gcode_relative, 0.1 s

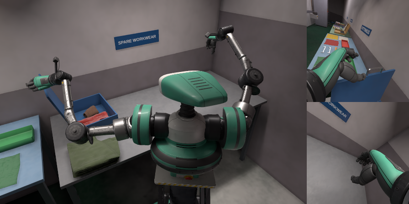R 674 -170 536, 25 4 -97, 92 30 25, 52, tips 15 13 124, 21 80 125, 4 81 125, -13 81 122, -27 83 109. L 273 848 480, 61 60 -52, 62 -77 -17, 69, tips 19 -13 125, 22 -98 126, 4 -95 118, -12 -85 111, -25 -72 98. Base. Camera -696 46 1003, 83 12 -55, 11 -99 -4

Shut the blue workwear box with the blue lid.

T1 G91 G1 X0.0 Y0.0 Z0.0 A0.0 B0.0 C0.0 S52.3
T2 G91 G1 X2.1 Y1.8 Z-1.7 A0.0 B0.0 C0.0 S70.8
T2 M100 (middle) 0.0 -1.3 0.7
T2 M100 (ring) -0.1 -1.0 0.7
T2 M100 (little) 0.0 -1.0 0.7
